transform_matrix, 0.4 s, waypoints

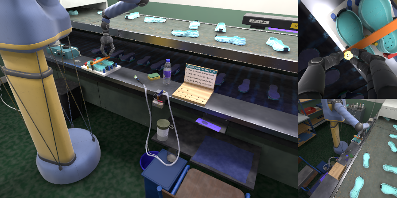R 634 -164 863, -1 1 -100, -59 80 1, 16, tips 0 -20 176, 15 19 178, -15 19 178. Base. Camera -1011 -1080 1562, 80 24 -55, 30 -96 1
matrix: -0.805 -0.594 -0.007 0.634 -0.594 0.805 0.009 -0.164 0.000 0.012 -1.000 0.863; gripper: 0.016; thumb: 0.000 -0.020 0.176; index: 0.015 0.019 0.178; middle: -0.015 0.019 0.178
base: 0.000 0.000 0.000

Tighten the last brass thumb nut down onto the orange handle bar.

matrix: -0.985 0.174 -0.003 0.632 0.174 0.985 0.013 -0.164 0.005 0.012 -1.000 0.863; gripper: 0.002; thumb: 0.000 -0.014 0.174; index: 0.015 0.014 0.176; middle: -0.015 0.013 0.176
